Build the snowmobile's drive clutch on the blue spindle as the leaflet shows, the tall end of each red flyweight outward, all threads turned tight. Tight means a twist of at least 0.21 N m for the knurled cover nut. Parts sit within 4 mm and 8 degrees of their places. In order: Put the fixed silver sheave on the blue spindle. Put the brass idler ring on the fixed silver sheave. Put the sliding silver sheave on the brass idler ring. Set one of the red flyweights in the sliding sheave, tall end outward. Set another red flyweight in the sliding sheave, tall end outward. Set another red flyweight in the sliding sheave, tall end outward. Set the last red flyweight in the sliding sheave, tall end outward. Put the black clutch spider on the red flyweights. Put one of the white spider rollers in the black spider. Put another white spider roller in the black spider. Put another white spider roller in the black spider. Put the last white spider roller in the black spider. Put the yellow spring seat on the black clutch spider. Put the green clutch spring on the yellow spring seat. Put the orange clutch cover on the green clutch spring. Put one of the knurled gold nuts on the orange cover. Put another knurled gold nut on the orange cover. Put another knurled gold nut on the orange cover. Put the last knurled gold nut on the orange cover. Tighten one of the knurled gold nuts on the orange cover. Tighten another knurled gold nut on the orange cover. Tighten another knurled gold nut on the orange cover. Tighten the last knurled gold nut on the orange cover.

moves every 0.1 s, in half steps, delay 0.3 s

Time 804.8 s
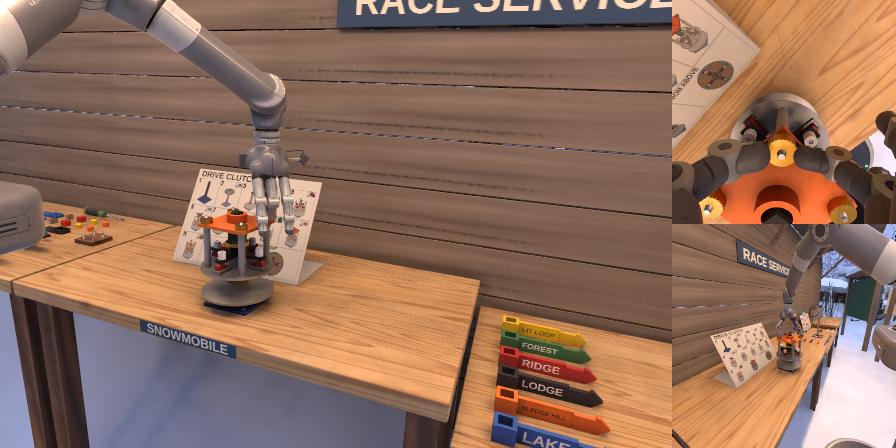C515 R466569508500600501531501405019t500476658i530594676m500518660r470599675e387451472

Rt500506497m500489494
Rt500501500m500499500
Rt500498500m500501500
Rt500497500m500503500
Rt500495500m500504500
Rt500492500i500509496m500510500r500507496
Rt500492500i500519490m500510500r500514491
Rt500497500i500517490m500507500r500519487
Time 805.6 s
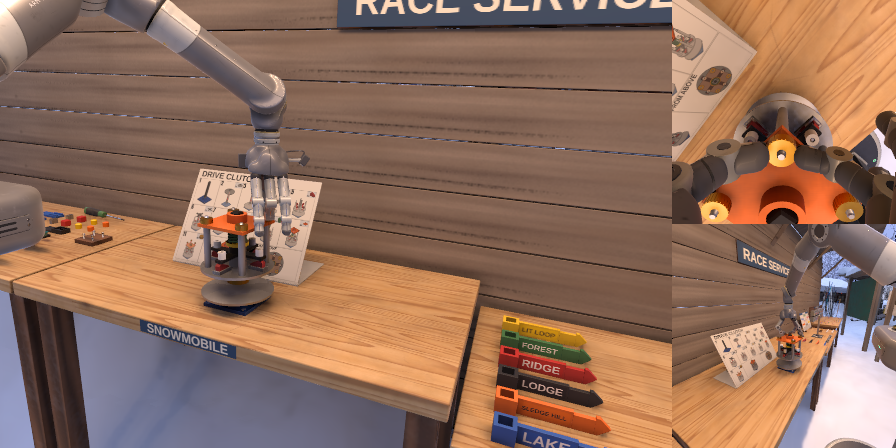C515 R466569508500600500527500404023t500474658i530594676m500520660r470599675e387452472

Ri500516490m500502500
Ri500512491r500512491
Ri500510492r500507494
Ri500506495r500504496
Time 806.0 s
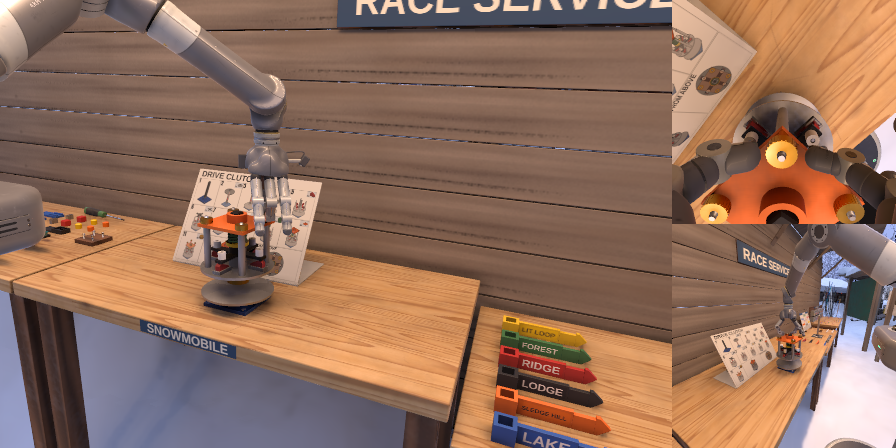C515 R466569508500600500528500404039t500467657i530611667m500530660r470615665e387452473

Ri500504497r500501499
Rr500505496
R500498500r500505496
hold
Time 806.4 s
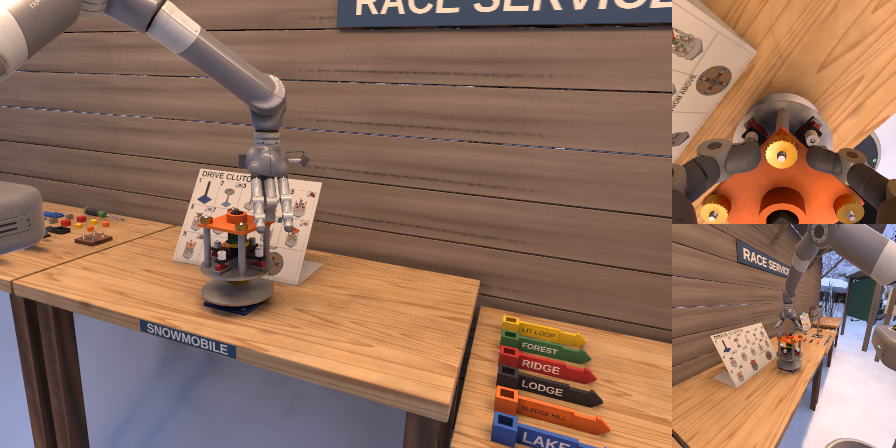C515 R466569508500600500528500404038t500468658i530624658m500530660r470620661e387452473

hold
R500498500
hold
R500498500
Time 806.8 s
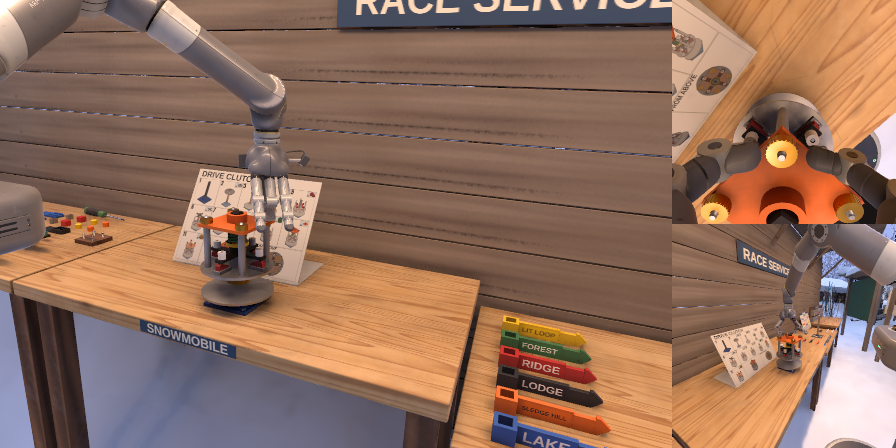C515 R466569508500600500528500404038t500468658i530625657m500530660r470624658e387452472

hold
Rr500502498
hold
R500500500500492500500t500501500m500498500r500501499e497502503
R500498500500478500500t500503499i500498502m500495498r500499500
R500498500500458500500t500501500i500499500m500499500r500502498
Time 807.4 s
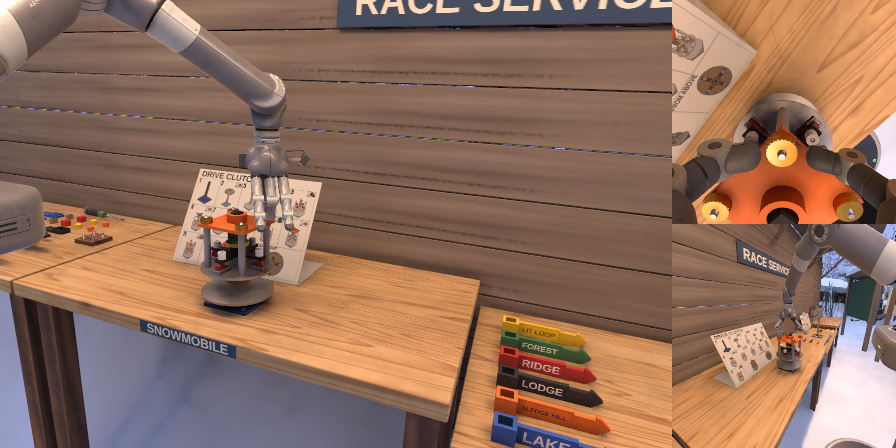C515 R466569508500600500528500404038t500468658i530625657m500530660r470623659e387451472

R500498500500436500500t500503499i500498501m500496499r500501499
R503500499498422499500t500501500i500501498m500500501r500505496
R502500501498420499500i500505496m500501501
R500500500499432502500t500500501i500508493r500504496
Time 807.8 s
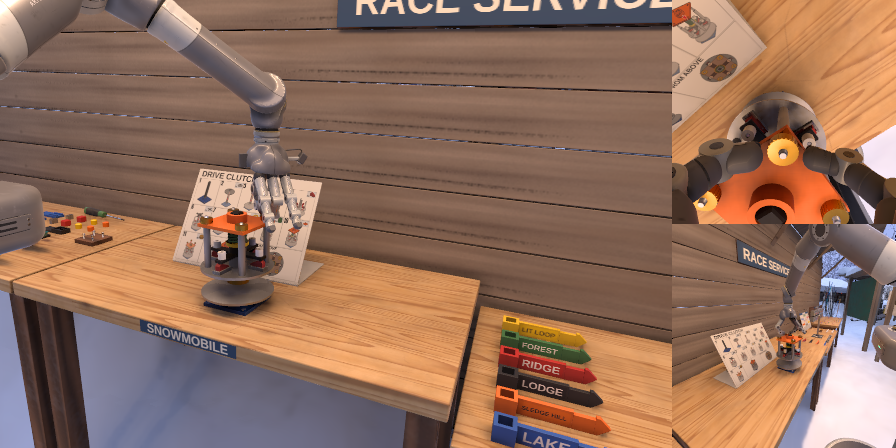C515 R466568508500600501557500418033t500470657i530620661m500526659r470620661e389449470

R500500500499454502500i500505496
R500500500500476500500i500503497
hold
R501500498
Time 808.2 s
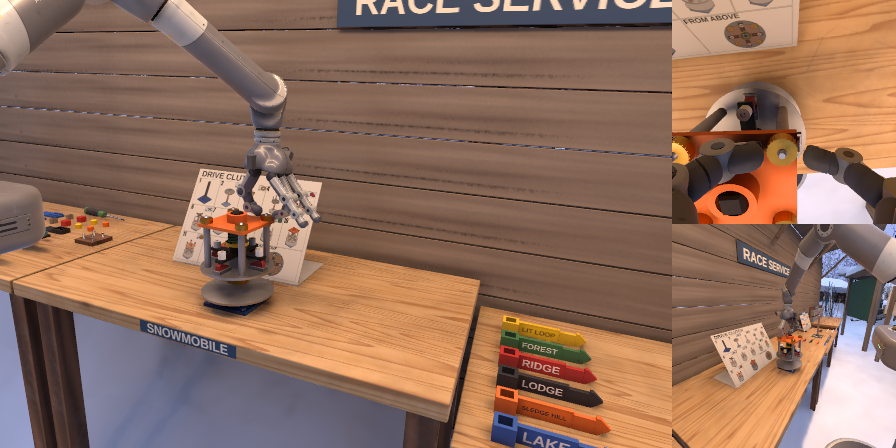C515 R466568508500600500590500456033t500470658i530624657m500527660r470624657e394446467

hold
hold
R500504500t500505500m500495500
R500506500
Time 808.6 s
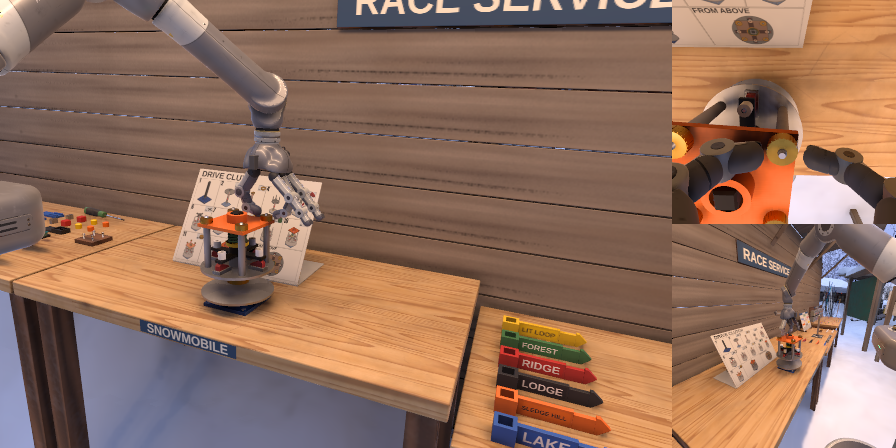C515 R466568508500600500591500459033t500470658i530625657m500527660r470625657e394446466

Rt500505500m500495500
Rt500499500m500495500
Rm500495500
Rm500495500
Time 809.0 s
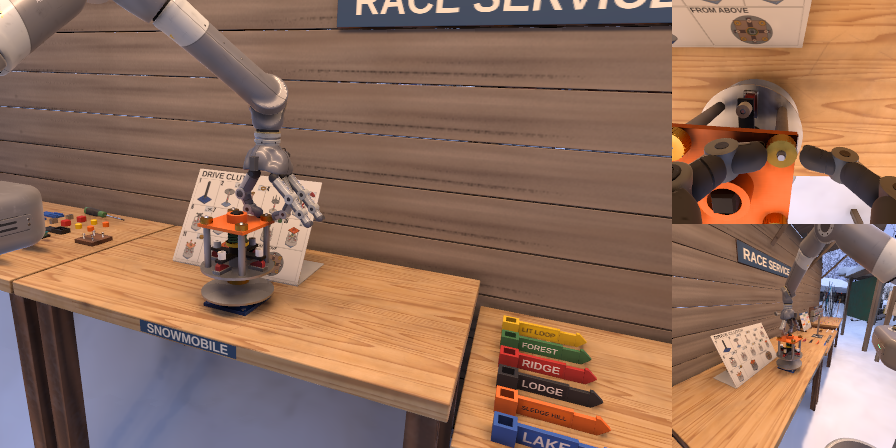C515 R466569508500600500591500459025t500474658i530625657m500523660r470625657e394447467

R500502500t500502499i500499501m500497499r500499501
Rt500508496i500494505m500490494r500495505
Rt500513494i500493506m500484490r500493506
Rt500513494i500492506m500482489r500493506
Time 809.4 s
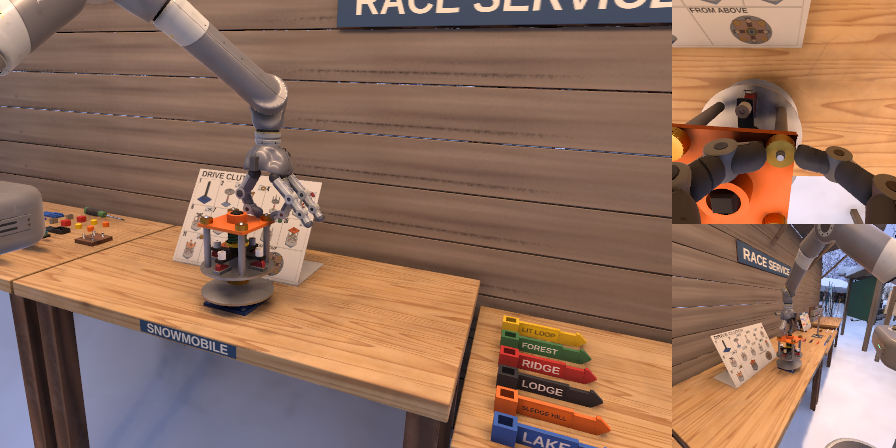C515 R466569508500600500591500459023t500473658i530625657m500519660r470625657e394447466

Rt500513495i500492506m500481490r500492506
Ri500492506r500492506
R500502500500498500500t500513494i500492505m500480489r500492506
R500504500500500500500i500492505r500492505
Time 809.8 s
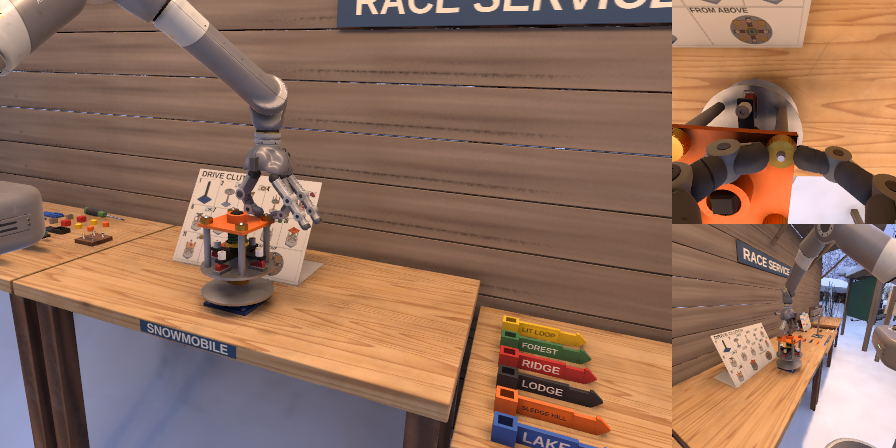C515 R466569508500600500591500458020t500475657i530616664m500518659r470617664e394447467

R500506500500510500500i500492505r500492505
R500506500500522500500i500492505
R500504500500534500500i500492505r500494503
R500504500500538500500i500493504
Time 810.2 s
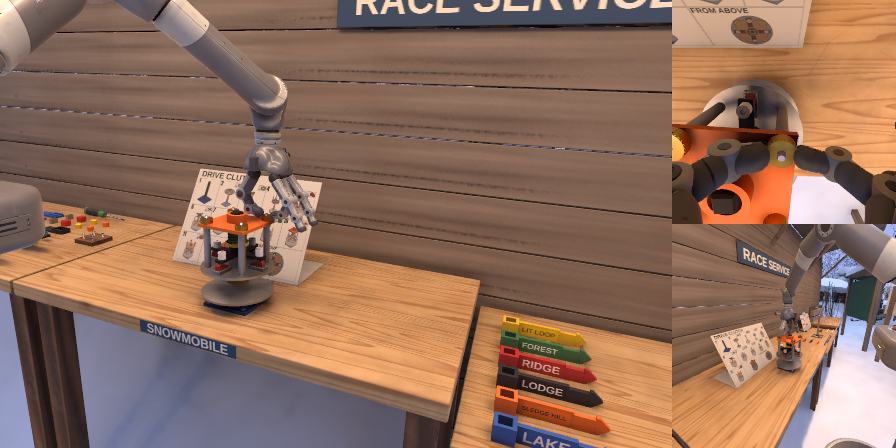C515 R466569508500600500590500456019t500476657i530606670m500518659r470606671e394447467

R498504499500538500500r500496502
R499504497500534500500i500498501r500496502
R500506500500520500500
R500506500
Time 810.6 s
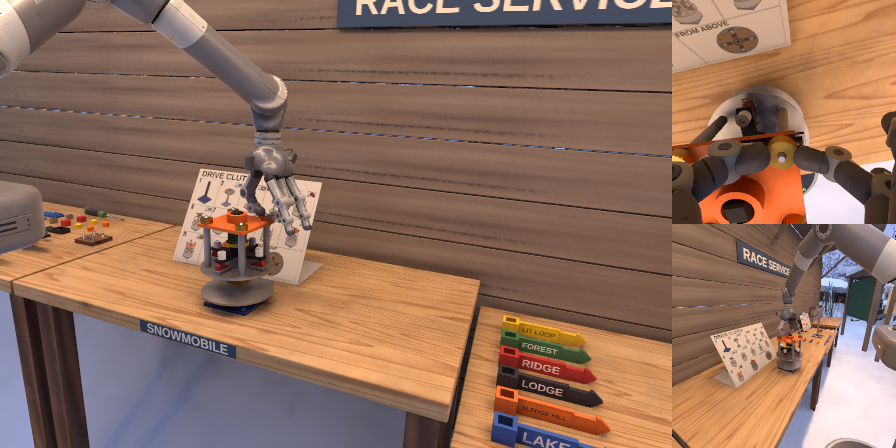C515 R466569508500600500576500434019t500476657i530597676m500519660r470600674e392448469

Ri500499500r500497501
hold
Rt500509496m500484492r500499500
R500508500t500503499i500501500m500494498r500501500
Rt500499500m500501500r500502499
Rt500498500m500502500
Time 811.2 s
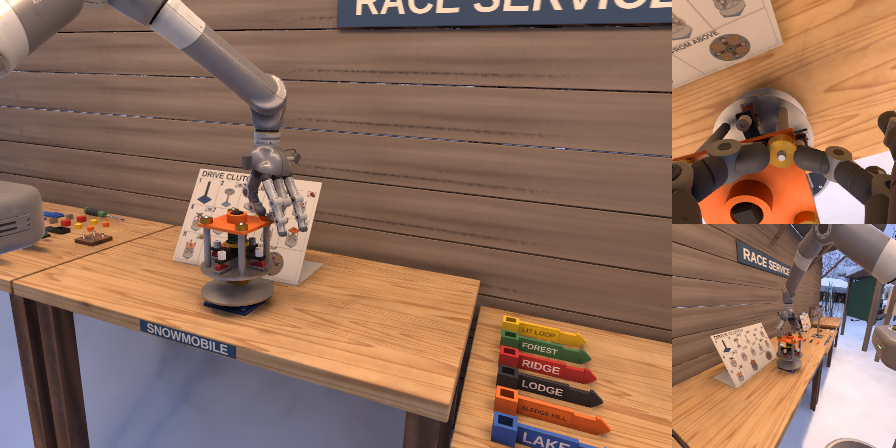C515 R466569508500600501571500429020t500475657i530596676m500519660r470596676e391448469

R500506500t500496500m500503500
Rt500495500m500504500
Rt500491502i500513492m500510500r500513493
Rt500494501i500520487m500508500r500520488
R500494500t500498500i500520487r500519488
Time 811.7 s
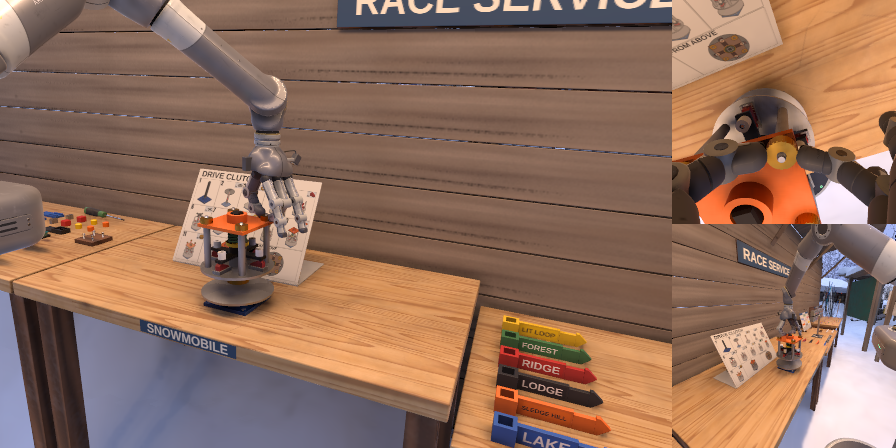C515 R466570508500600500570500428027t500472657i530597676m500522660r470597675e391449469

R500478500t500501500i500514490m500501500r500514489
R497460501500496500500i500509493r500509493
R492458504500472500500r500506495
R486462508500448500500i500503497r500504497
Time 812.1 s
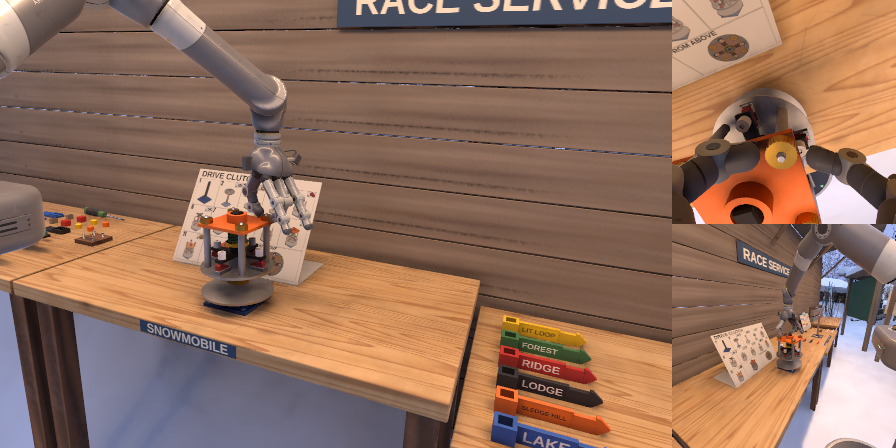C515 R466568508500600500569500428039t500467657i530619662m500530660r470618662e391448469

R478468513498430499500
R471468515498416499500i500501499
R463472519499412502500
R458480521499412502500
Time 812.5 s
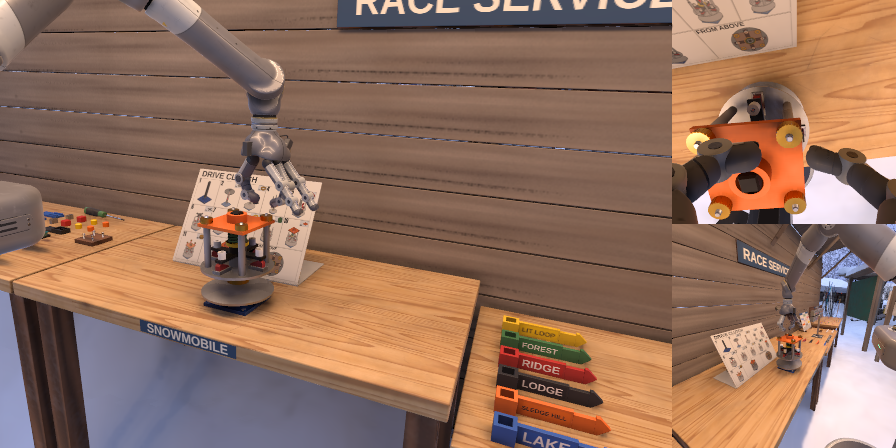C515 R462559510501600500594500465038t500468658i530624658m500530660r470625657e390442463

R458490523500412500500
R458500523500412500500
R460510522499412502500
R463520519499414502500
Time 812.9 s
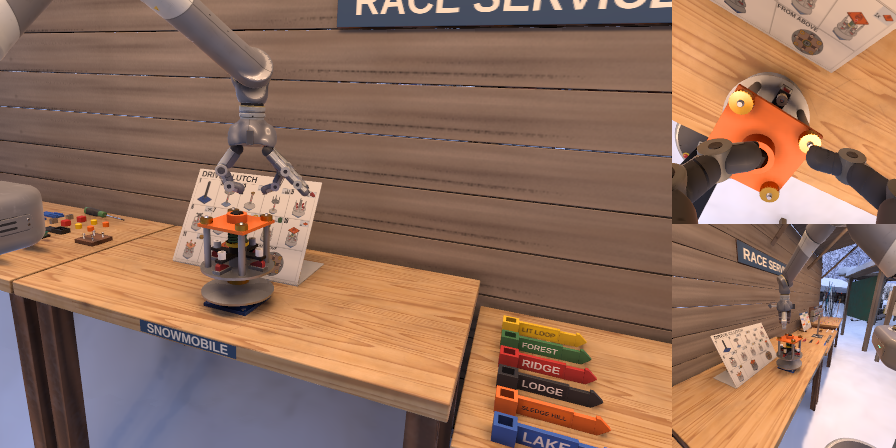C515 R454555514500600500597500525038t500468658i530624657m500530660r470625657e390436457

R471524515500418500500
R477526511500426500500
R485532507500450500500
R494534504500476500500
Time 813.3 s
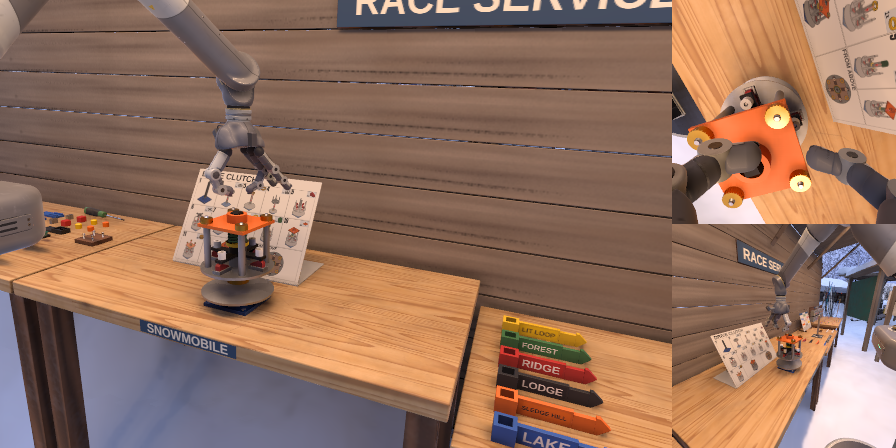C515 R445559519500600500555500584038t500468658i530624657m500530660r470625657e392435456

R497522501500490500500e500510511
hold
hold
hold
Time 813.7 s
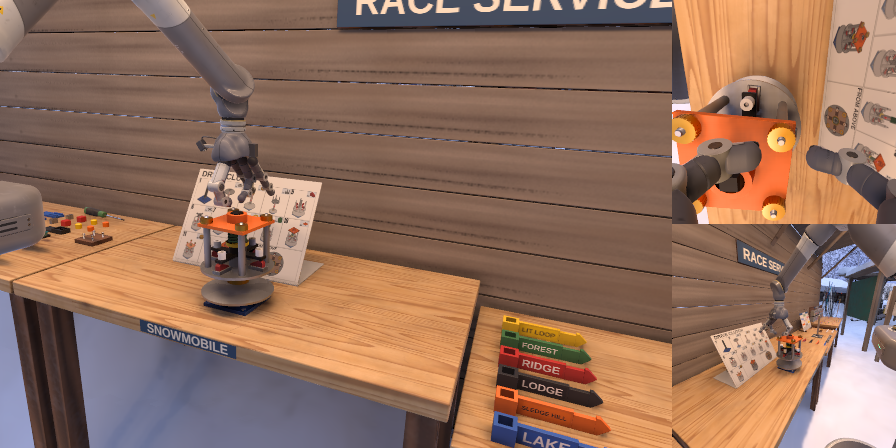C515 R444565520500600500538500592038t500468658i530624657m500530660r470625657e394437457

R499512502t500504500m500496500
R497520501499502502500t500505500m500495500
R498520499m500495500
R500516500t500503500m500495500
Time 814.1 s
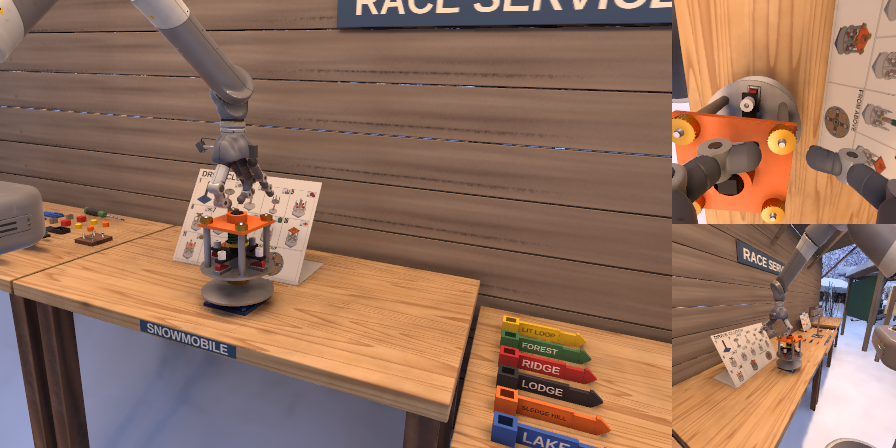C515 R444566520500600500538500592036t500469658i530624657m500529660r470625657e394438458

R500510500t500503500m500495500
Rt500503500m500495500
Rt500499500m500495500
Rm500495500
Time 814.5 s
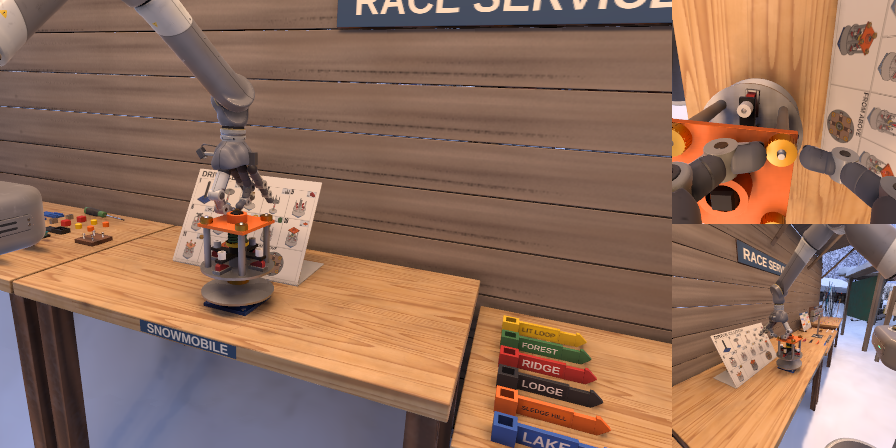C515 R443569520499600499539501592025t500473658i530624657m500522660r470625657e395440459

R500500500t500502498i500499501m500496498r500499501
Rt500508496i500494505m500490494r500496503
Rt500513494i500493506m500483490r500492506
Rt500513494i500492506m500482489r500493506
Rt500513495i500492506m500480490r500492506
